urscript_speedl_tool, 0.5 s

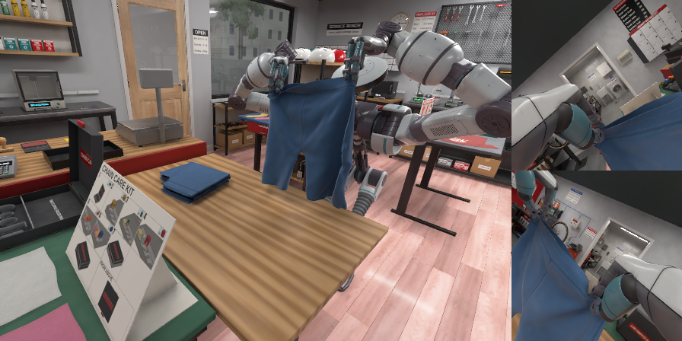R 86 108 1106, -16 88 -45, -29 -47 -83, 0, tips 20 44 153, 31 63 155, 6 64 154. L 306 35 888, -31 85 -44, 60 53 60, 0, tips 22 -45 154, 32 -63 155, 5 -58 154. Base. Camera 572, 2 39 92, 100 -5 0

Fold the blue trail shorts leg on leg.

speedl(in_tool([-0.011, 0.034, 0.078, 0.08, -0.06, 0.12]), a=5) # right
rq_move(255) # right
set_thumb([0.000, 0.000, 0.000]) # right
set_index([0.000, 0.000, 0.000]) # right
set_middle([0.000, 0.000, 0.000]) # right
speedl(in_tool([-0.017, 0.030, 0.171, -0.11, -0.01, 0.01]), a=5) # left
rq_move(255) # left
set_thumb([0.000, 0.000, 0.000]) # left
set_index([0.000, 0.000, 0.000]) # left
set_middle([0.000, 0.000, 0.000]) # left
set_base([0.000, 0.000, 0.000])
